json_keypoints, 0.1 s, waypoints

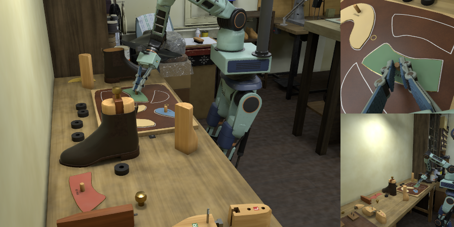R 496 56 56, 43 51 -75, 76 -65 0, 13. Base. Camera 566 1646 658, -13 -90 -42, -99 14 0
{"arm": {"points": [445.0, -4.6, 146.0, 483.9, 66.6, 56.1, 508.9, 45.5, 56.1]}, "base": [0.0, 0.0, 0.000]}

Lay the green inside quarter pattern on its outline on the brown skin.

{"arm": {"points": [445.4, -4.1, 146.0, 471.7, 78.1, 56.0, 523.1, 33.7, 56.1]}, "base": [0.1, -0.6, 0.000]}
